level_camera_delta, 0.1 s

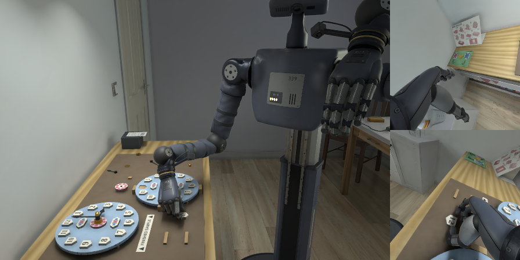R -59 581 840, 29 96 -2, -4 0 -100, 19, tips 17 23 107, 17 71 108, 6 44 74, -10 40 66, -22 39 59. L 274 151 513, 0 100 0, 66 0 75, 96, tips 15 12 123, 21 -106 124, 4 -106 125, -12 -107 122, -28 -104 102. Base. Camera 607, -1 30 95, 100 2 0

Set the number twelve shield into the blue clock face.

R500509500500500500493t500505500i500495500m500500500r500500500l500500500 L500500500 B500500500
